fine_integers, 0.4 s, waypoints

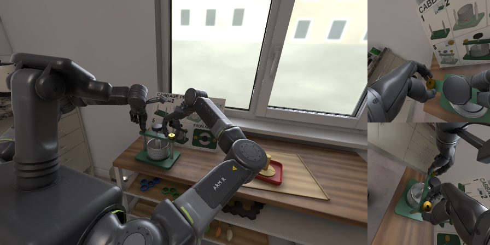R 584 -46 154, 0 1 -100, 17 99 1, 32, tips 15 23 125, 24 70 126, 6 70 126, -10 40 66, -22 39 60. L 585 110 153, 0 0 -100, -78 -63 0, 32, tips 15 -23 124, 24 -70 126, 7 -70 125, -10 -40 66, -21 -39 60. Base. Camera -25 -341 539, 84 33 -43, 38 -93 3
58416,-4569,15426,-2615,-31259,-103,3187,1462,2338,12452,2404,7018,12576,598,7032,12565,-993,4013,6617,-2162,3870,5973,58546,11049,15347,-28328,13537,-6,3210,1520,-2316,12438,2390,-7024,12557,653,-7030,12505,-989,-4032,6617,-2139,-3936,5986,0,0,0

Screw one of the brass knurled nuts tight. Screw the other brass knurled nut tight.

58455,-4621,15372,-7153,-30574,-5,743,1610,4186,11967,2256,5882,12328,599,6023,12276,-993,4013,6416,-2062,3870,5773,58573,10974,15352,-26040,17543,34,1362,1620,-3856,12094,2245,-5970,12365,602,-6131,12309,-991,-4033,6518,-2127,-3936,5893,15,6,2
